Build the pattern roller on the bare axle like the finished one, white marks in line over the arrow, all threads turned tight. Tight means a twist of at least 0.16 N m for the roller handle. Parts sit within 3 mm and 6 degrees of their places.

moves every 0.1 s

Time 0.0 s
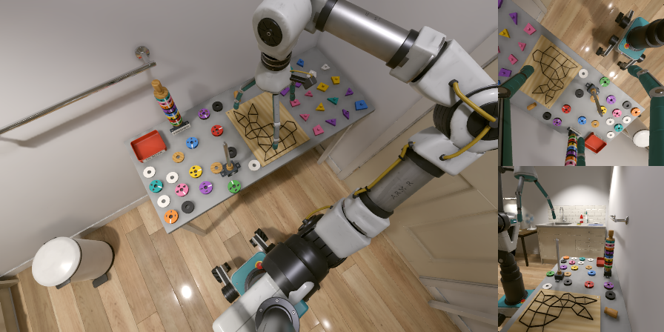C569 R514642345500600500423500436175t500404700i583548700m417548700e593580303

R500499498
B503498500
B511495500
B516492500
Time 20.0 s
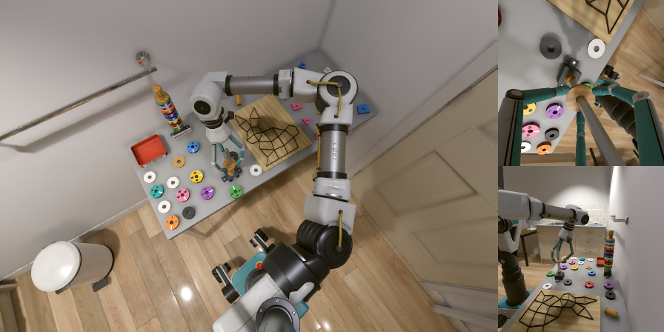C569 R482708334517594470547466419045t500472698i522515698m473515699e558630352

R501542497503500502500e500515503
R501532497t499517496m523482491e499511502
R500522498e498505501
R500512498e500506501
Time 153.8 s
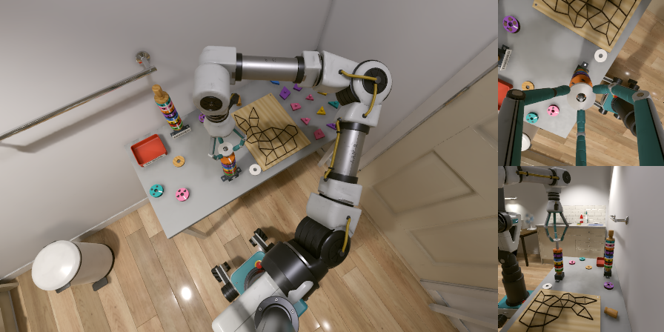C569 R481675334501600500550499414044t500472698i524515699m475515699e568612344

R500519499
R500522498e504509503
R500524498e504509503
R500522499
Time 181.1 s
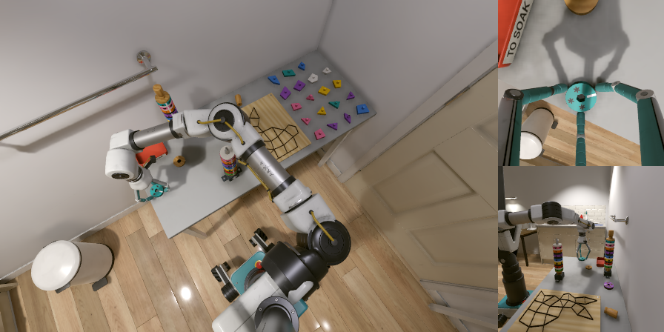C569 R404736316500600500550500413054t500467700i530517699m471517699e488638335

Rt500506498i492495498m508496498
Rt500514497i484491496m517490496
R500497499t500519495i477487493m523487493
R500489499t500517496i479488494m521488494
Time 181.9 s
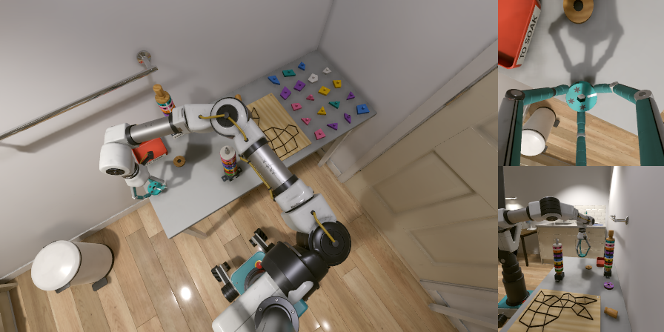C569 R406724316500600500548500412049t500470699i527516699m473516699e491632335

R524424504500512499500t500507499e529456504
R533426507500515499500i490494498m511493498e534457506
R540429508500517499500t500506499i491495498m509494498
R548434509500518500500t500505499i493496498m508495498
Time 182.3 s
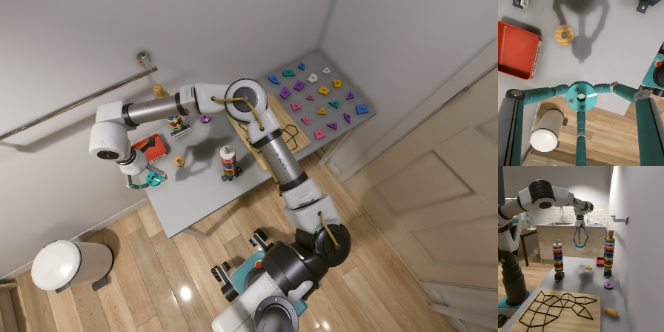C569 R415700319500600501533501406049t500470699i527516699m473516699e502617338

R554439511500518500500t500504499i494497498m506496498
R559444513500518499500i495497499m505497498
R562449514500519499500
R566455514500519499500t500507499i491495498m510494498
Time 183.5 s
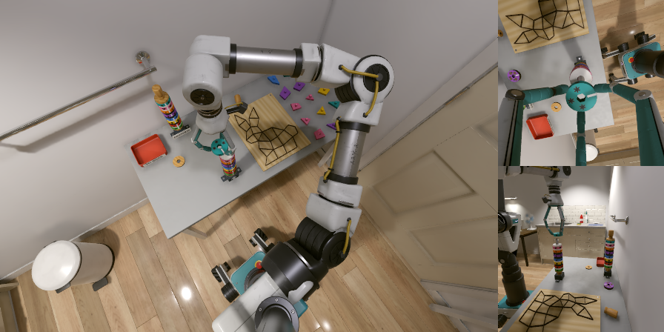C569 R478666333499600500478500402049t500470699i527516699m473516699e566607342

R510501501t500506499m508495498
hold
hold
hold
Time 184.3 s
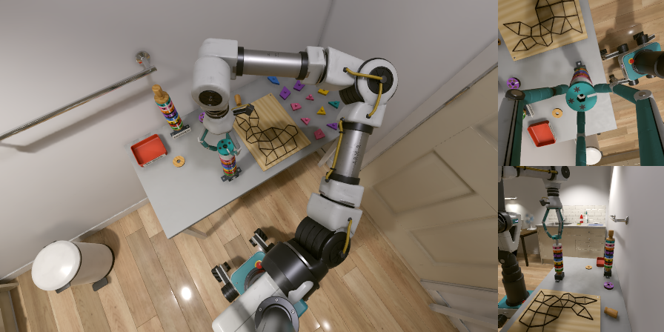C569 R481670334500600500475500403049t500470699i527516699m473516699e569609342

R500516499
R500516498
R500516498
R500515498
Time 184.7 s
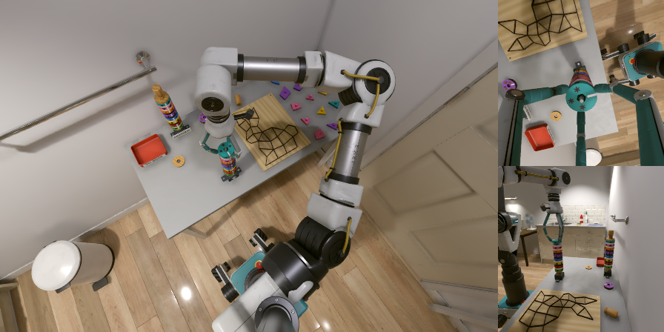C569 R481676334500600500475500403049t500470699i527516699m473516699e569611343

R500511498e503504501
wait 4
Rt500503499i496497499m505498499
Rt500499500i499500500m500500501
R499498499i501501500m499500500
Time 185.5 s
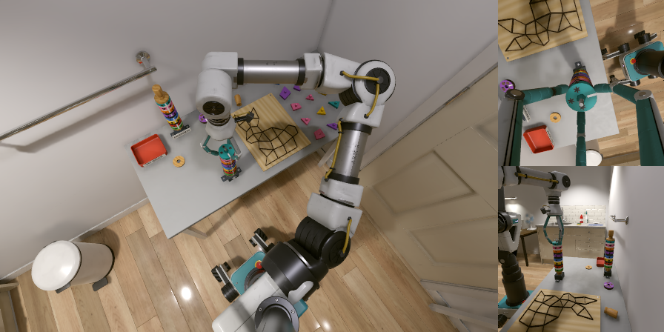C569 R481678334500600500475500403051t500469699i528516699m472516700e569612344

Rt500498500i501501500m498501500
Rt500498500i502501500
Rt500497500i502501500m498501500
Rt500494500i504502500m496502500
Ri504502500m496502500
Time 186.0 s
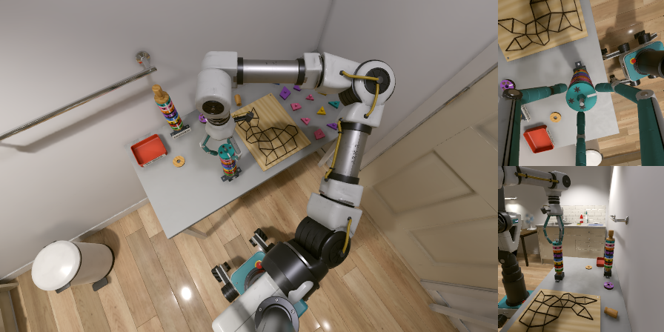C569 R481678334500600500475500403058t500465699i530518699m469518699e569612344

hold
hold
hold
R500497499
R500493499
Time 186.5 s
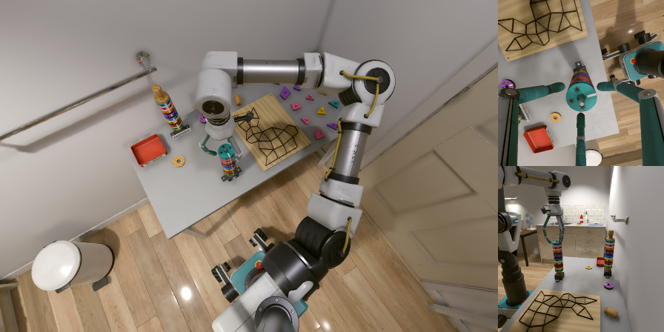C569 R481678334500600500475500403064t500462699i533519699m467519699e569612343

R499485499
R497480499
R492478500
R483481502
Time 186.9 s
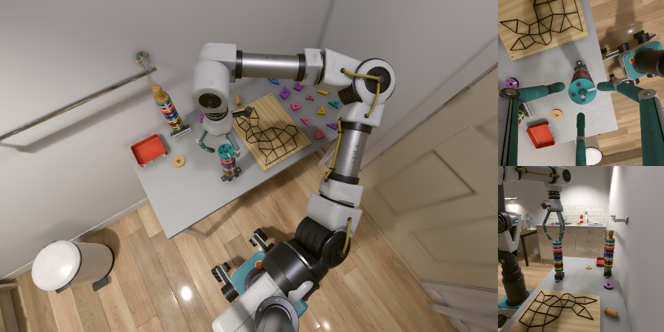C569 R480672335500600500475500403064t500461699i533519699m467519699e568610343

R470485506
R456494509
R443505513e448492503
R436518514501501500500
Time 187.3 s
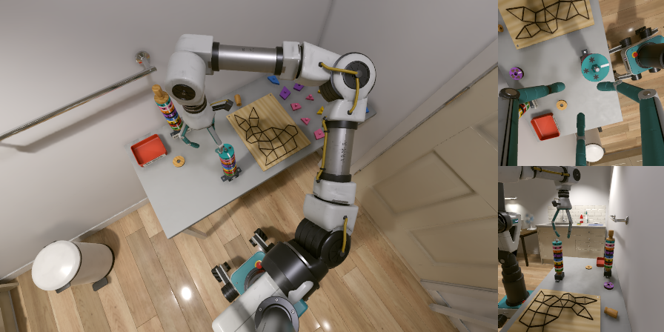C569 R465671338501600499475499403064t500461699i533519699m467519699e555606343

R434528515
R437537514
R441543514
R445549513
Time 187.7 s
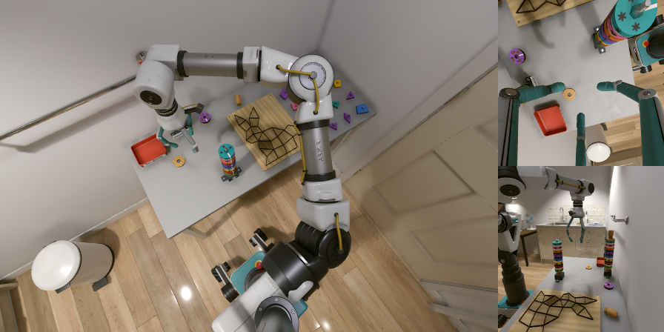C569 R444683344501600500474500403064t500461699i533519699m467519699e535609345

R449553512
R454558510
R460562509e460532501
R468565507
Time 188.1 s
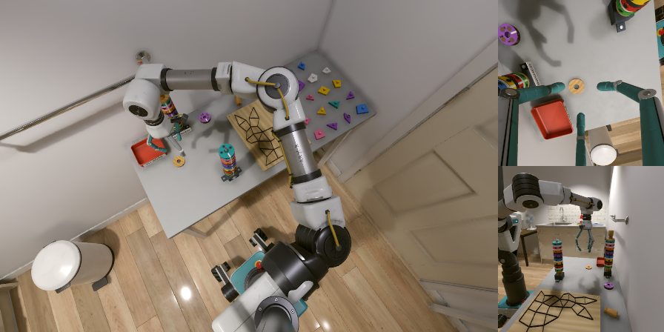C569 R429704348501600500474500403064t500461699i533519699m467519699e519619346

R476567505
R484562502
R490550501
R495532500
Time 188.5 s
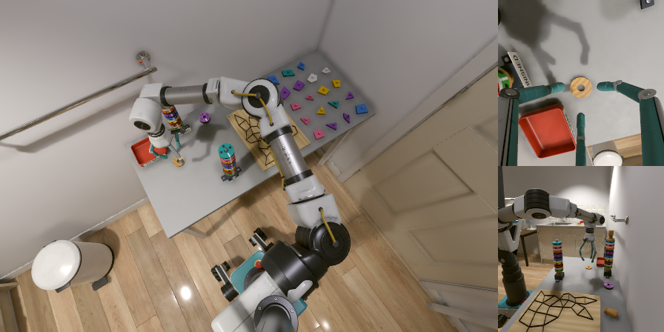C569 R424724350501600500474500403064t500461699i533519699m467519699e511630346

R499515498
R500505498
hold
hold
hold
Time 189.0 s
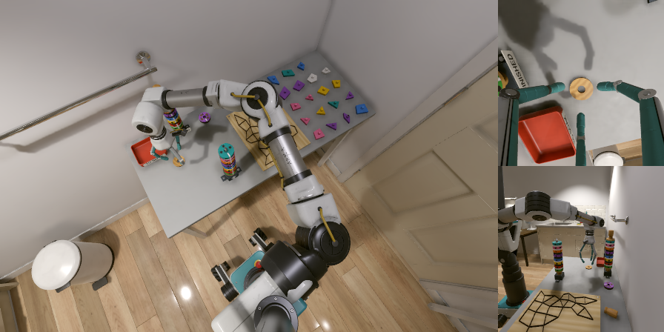C569 R423727350500600500474500403064t500461699i533519699m467519699e510632347

R500509498
R500520498
R500527498
R499525498
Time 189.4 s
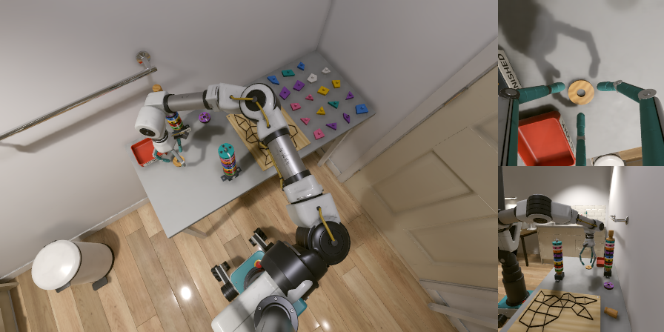C569 R423733350500600500474500403064t500461699i533519699m467519699e509635347

R499518498
R500513498
hold
hold
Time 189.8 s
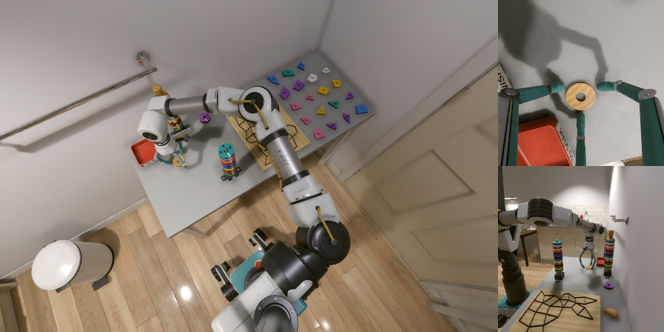C569 R423738349500600500474500403064t500461699i533519699m467519699e508638347

R500500499
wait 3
Rt500502500i498499500m502499500
Rt500508500i496498500m504498500
R500499499500500500500t500504500
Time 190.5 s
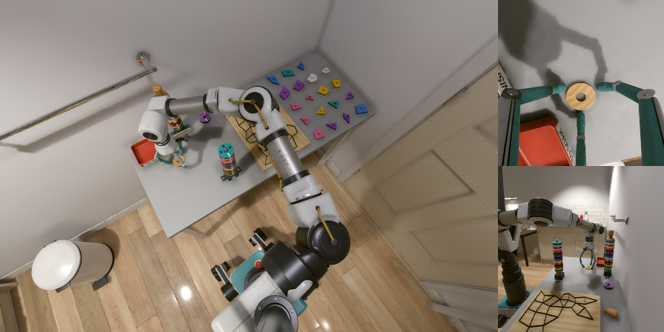C569 R423738350500600500474500403058t500466699i531518699m469518699e508638347

Rt500504500i496498500m504498500
Rt500504500i496498500m504498500
Ri496498500m504498500
Ri497498500m504498500
Rt500504499i493496499m507496499
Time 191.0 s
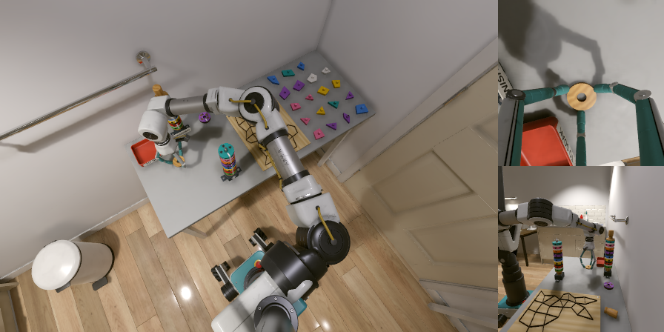C569 R423738350500600500474500403049t500470699i527516699m473516699e508638347

Rt500512497i484491496m516491496
Rt500519494i476486492m524486492
R500498498t500518495
R500490498t500515496i479488493m522487493
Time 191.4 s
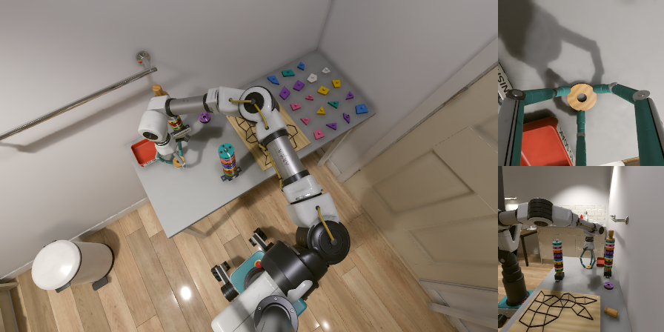C569 R423738350500600500474500403045t500473698i525515699m474515699e508638347

R500478498t500514497m521488494
R500458499t500513497i480489494
R501442499m520489494e506472497
R501430498t500513497e508466495
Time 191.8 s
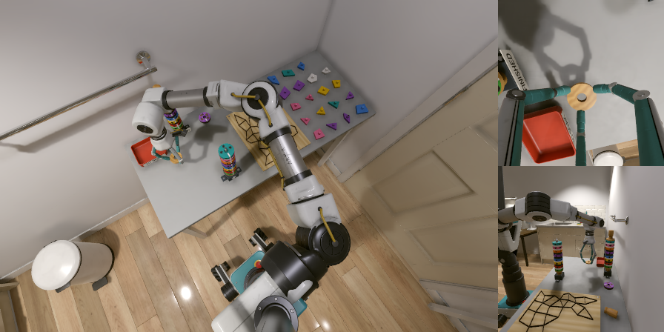C569 R423724349500600500474500403045t500473698i525515699m474515699e510632347

R502426498
R507425496
R515426495t500512497i481490494m519490494
R526430492
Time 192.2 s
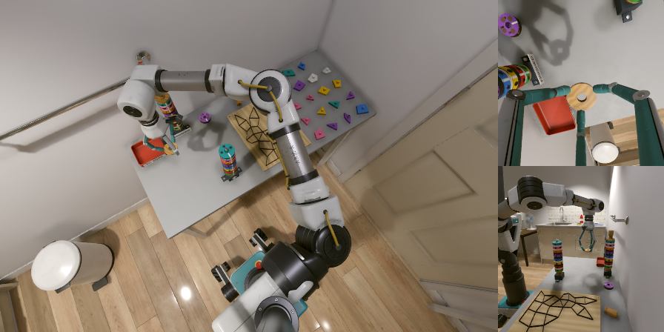C569 R427699348500600500474500403045t500473698i525515699m474515699e515619344

R535434490
R544441487t500513497i480489494m520489494
R550446486
R556454484e554479499
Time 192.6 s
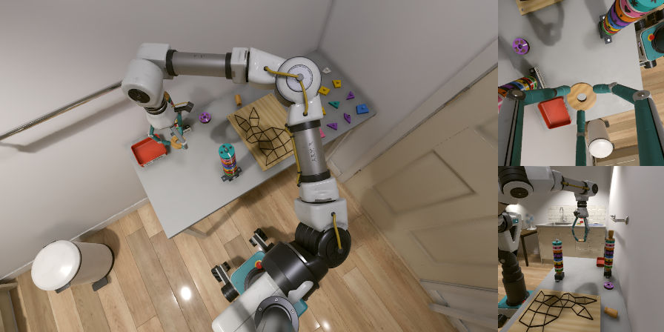C569 R441680345499600500474500403045t500473698i525515699m474515699e529610344

R561459483
R564466482
R567472481
R568481481
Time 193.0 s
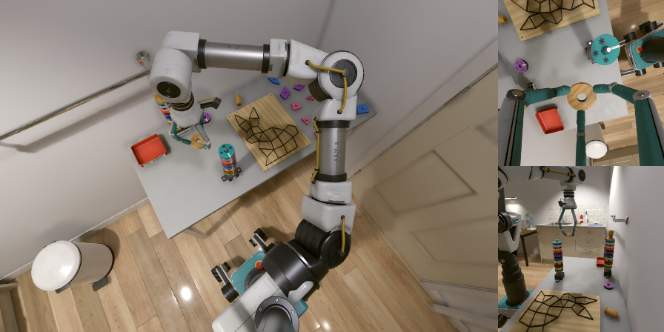C569 R462668339499600500474500404045t500473698i525515699m474515699e549605343

R567489481
R556497484e552509496
R540501488e538509497
R522502492t500512498i480490494m520490494
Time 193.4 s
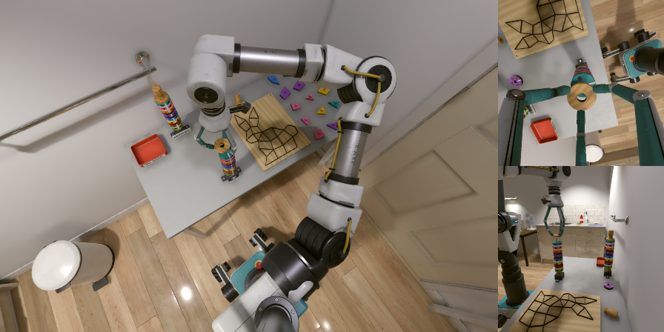C569 R480668334499600500474500403045t500473698i525515699m474515699e567607342

hold
hold
Rt500511497i481491494m518491494
Rt500510497i483492495m517492495
Rt500509498i484493496m515493496
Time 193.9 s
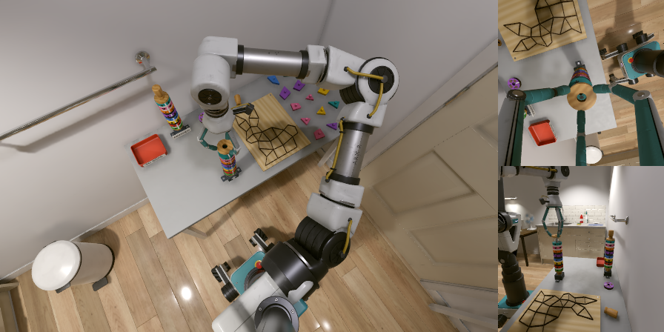C569 R481668334500600500474500403045t500473699i525515699m474515699e568608342

R500502499m516492496
R500507500t500511498i482491495m518490495
R500511501t500512497
R500514500
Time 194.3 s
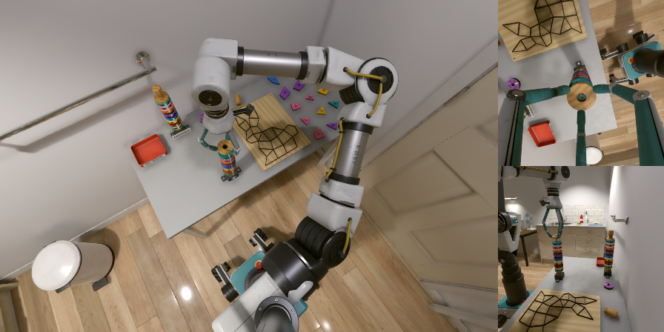C569 R481670334500600500474500403045t500472699i525515699m474515699e569609342

R500514499t500511498i482492495
R500514498
R500511498t500510498i483492495m517491495
R500507499
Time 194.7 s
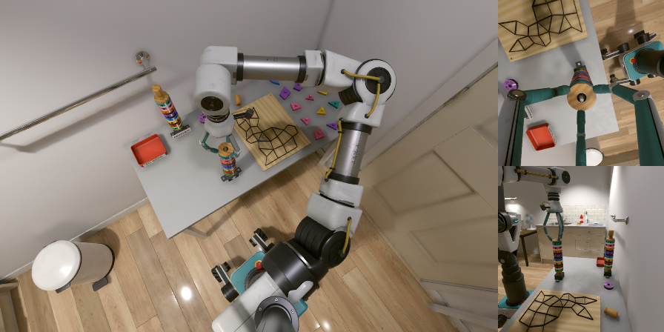C569 R481675334500600500474500403045t500472699i525515699m474515699e569611343

Rt500509498i485493496m515492496
Rm515493496
Rt500508498i486493496
Rm514493496
Rt500506498i489495497m511494497
Rt500502499i496498499m504498499
Rt500499500i501500500m499500500
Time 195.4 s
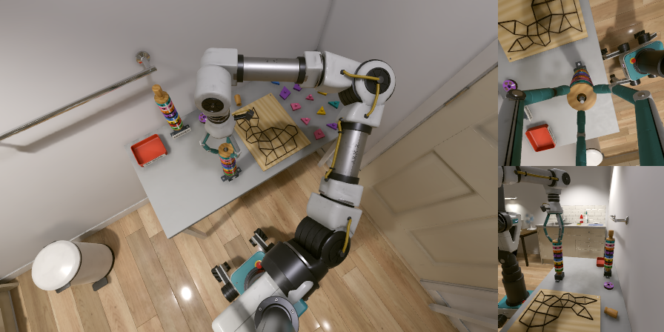C569 R481676335500600500474500403049t500471699i527516699m472516699e569611344

Rt500499500i501501500m499501500
Rt500498500i501501500m499501500
Rt500498500i502501500m498501500
Rt500494500i505502500m495502500
Rt500493501i505503500m495503500
Rt500494501i504502500m497502500
hold
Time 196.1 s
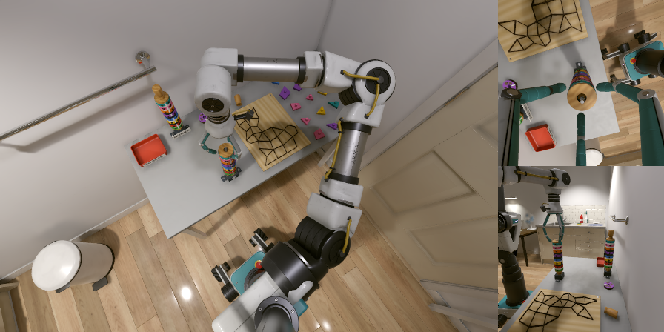C569 R481676335500600500474500403063t500463700i532519699m467519699e569611343

R499498498
R499497498t500499500
R499496498
R500492500
R500489502
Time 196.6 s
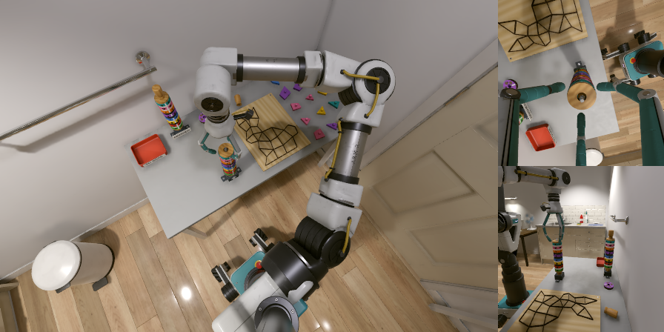C569 R481675335500600500474500403063t500462699i532519699m467519699e569611343

R501486507500502500500
R501487514500505500500
R502490533501511501500
R503496552502519501500e508506501
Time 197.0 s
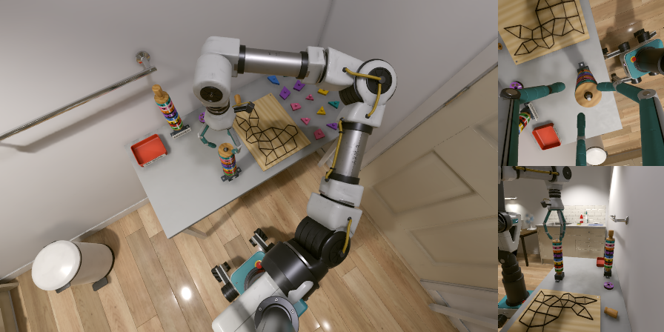C569 R481671340500600500469500405063t500462699i532519699m467519699e570611343

R504506568502527502500e508509502
R505514575502533503500
R506521576503538504500
R506525576503541504500
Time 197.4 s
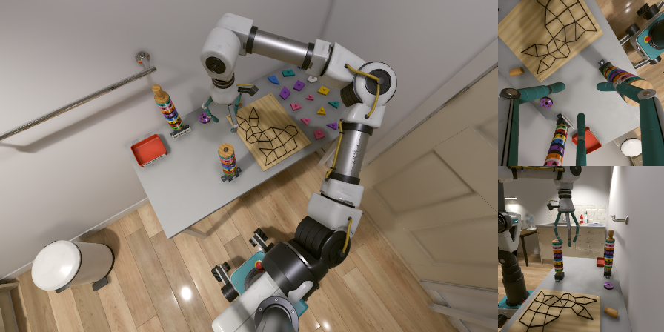C569 R483675364497600502438500421063t500462699i532519699m467519699e571614344

R506529575503543505500
R505533574502544505500
R505535573502545506500e492515508
R505537571502545507500
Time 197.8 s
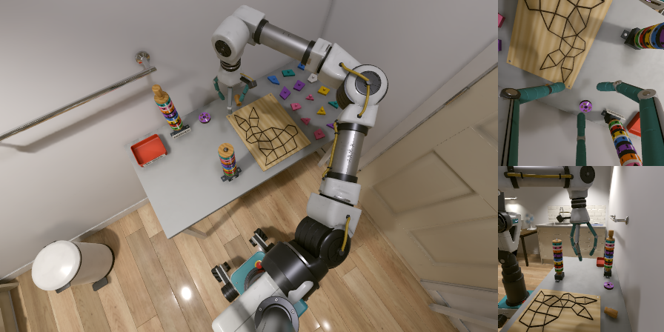C569 R484686389494600505408496461063t500462699i532519699m467519699e569619346

R505539569502544507500
R505543568501542507500
R505547566501539507500
R505550563501536507500
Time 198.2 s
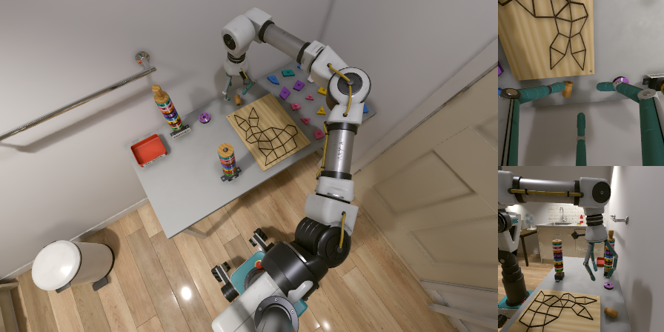C569 R486700413490599510401489510063t500462699i532519699m467519699e563626350

R504555556501532506500
R503557547501526505500
R502550532501517504500
R501536517
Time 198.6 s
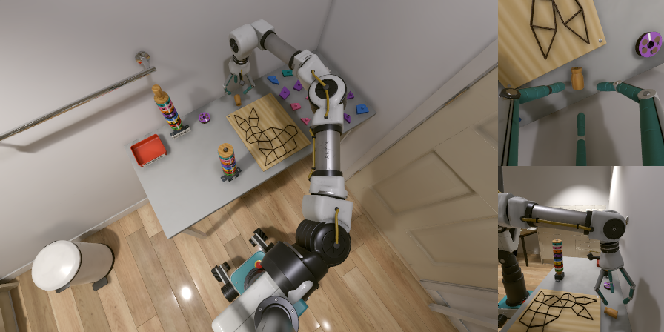C569 R487719430488598513410484541063t500462699i532519699m467519699e555636353

R501518506
R500507500
R499501498
hold
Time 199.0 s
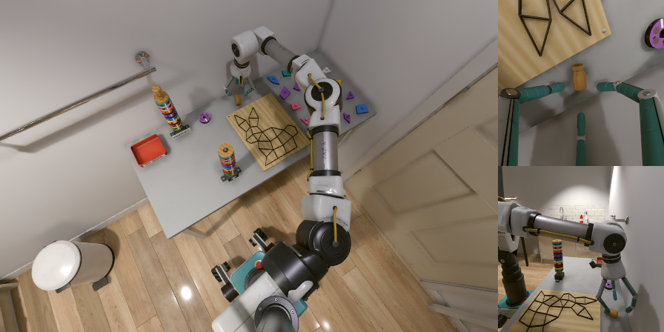C569 R487724433487598514411482543063t500462699i532519699m467519699e554639354

hold
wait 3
R500497498
hold
hold
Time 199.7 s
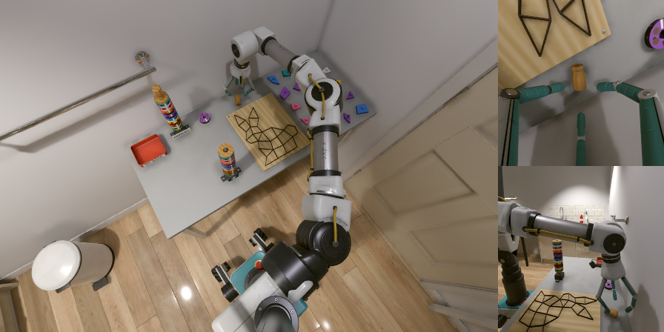C569 R487724432487598514411482543063t500462699i532519699m467519699e554639354

hold
R500509497t500503500i498499500m502499500
R499519497500499499500i496497500m504497500
R500526497t500510498i488493498m512493498
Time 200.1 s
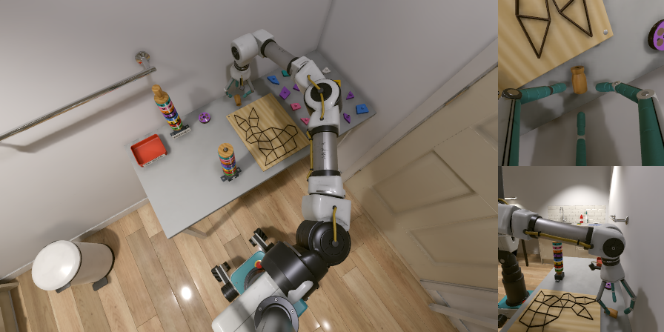C569 R487728432488598514411483542057t500465699i530517699m470518699e554640354

R499525498t500502500i499499500m501499500
R500518498t500498501i503502501
R500512497t500495501
R500506498t500498500
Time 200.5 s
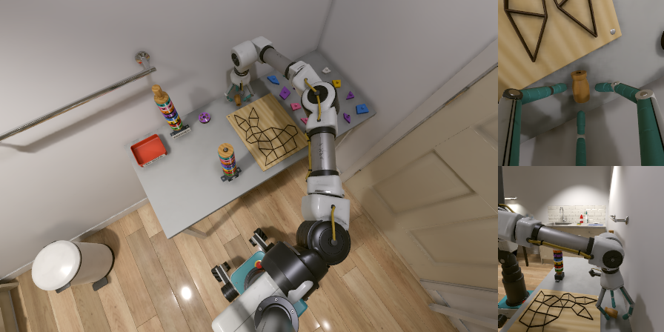C569 R487735432488598514411483542057t500465700i530517700m470517699e553644354

hold
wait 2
Rt500503500i497498500m502499501
Rt500508500i492496500m506496501
Rt500512500i489494500m510494500
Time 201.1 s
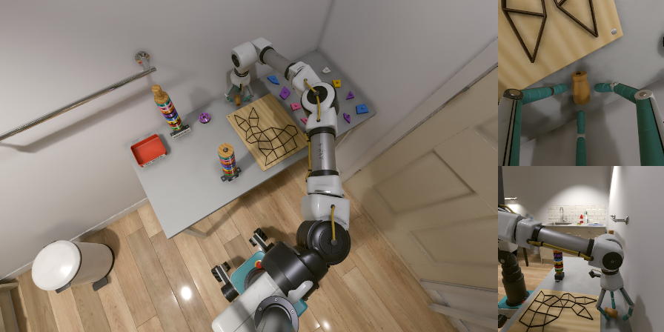C569 R487735432488598514411483542051t500468699i527516700m472516700e553644355

Rt500512500i490494500m511494500
Rt500503500i495497499m505497499
Rt500507498i491494497m509495497
Rt500510496i486491494m512493495
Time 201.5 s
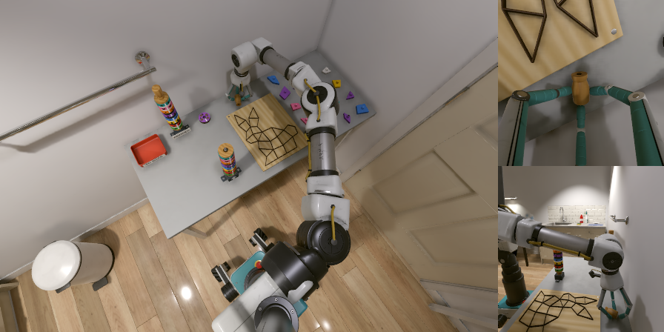C569 R487735432488598514411483542031t500477699i518512699m483510698e553644355

Rt500511497i488492496
R500496498t500511497i489489496m507496498
R500488497t500509498i492489497m505497499
R500476495500499501500t500507499i494490498m503499500e502490499
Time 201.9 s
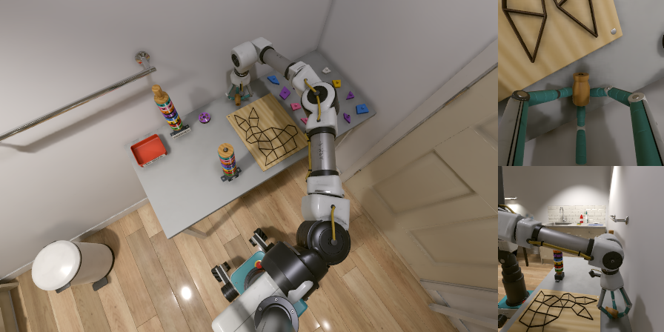C569 R487734432488598514411483542025t500479698i517512699m487507697e553644354

R500457488498494503500
R501441479496488507500
R502433469494479511500m502498499
R503432461493472516500
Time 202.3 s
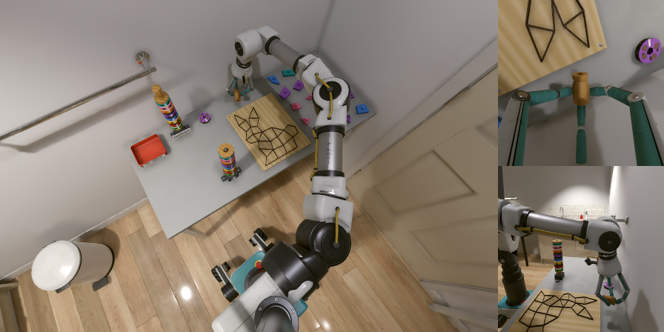C569 R486718426480598509408478532026t500478699i518512699m488508697e561637353

R503436454494466521500t500509497i491489496m504496498
R503439450495463525500t500510497i490488496m506496498
R503443446497462529500t500511497i489487495m506496498
R502446443500461533500
